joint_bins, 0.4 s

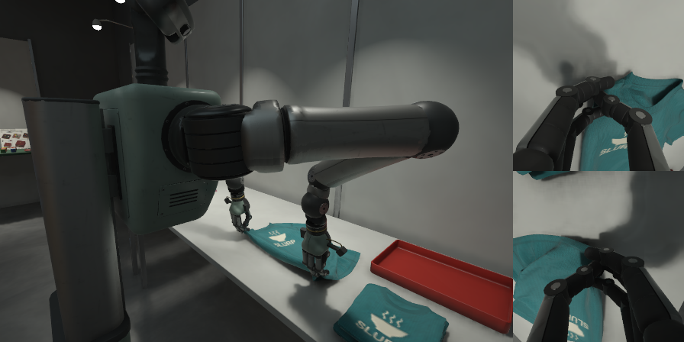R joints 98 39 -125 120 -58 -21 -14, 459 -187 67, 20 0 -98, -98 -1 -20, 0, tips 0 -4 143, 23 -8 141, 0 11 150, -23 -7 142. L joints 94 44 -125 113 -54 -20 -26, 493 233 44, 21 0 -98, 98 0 21, 0, tips 0 2 142, 23 11 141, 0 -13 150, -23 6 142. Torso joints 778. Base. Camera -147 -566 533, 65 73 -22, 75 -66 1

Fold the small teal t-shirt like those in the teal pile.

112 127 121 135 134 112 132 0 128 128 128 128 128 128 128 128 128 128 128 128 121 128 130 127 127 128 127 0 128 128 128 128 128 128 128 128 128 128 128 128 128 128 128 128
